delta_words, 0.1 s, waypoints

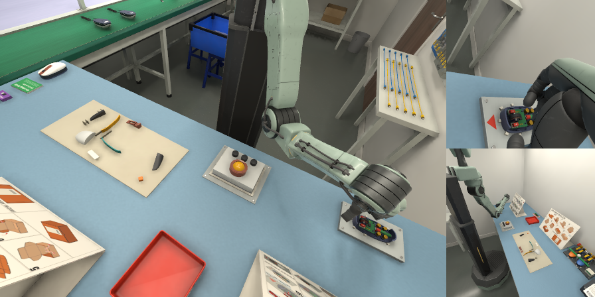R 448 524 240, 11 99 -5, 91 -8 40, 30, tips 21 22 129, 22 90 131, 8 52 90, -13 48 79. Base. Camera 621, 9 76 64, 99 -11 0

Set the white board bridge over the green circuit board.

R left 70 up 8 away 18 tipaway 1 cw 21 close 1t500500500i499500500m500500500r500500499 B500500500
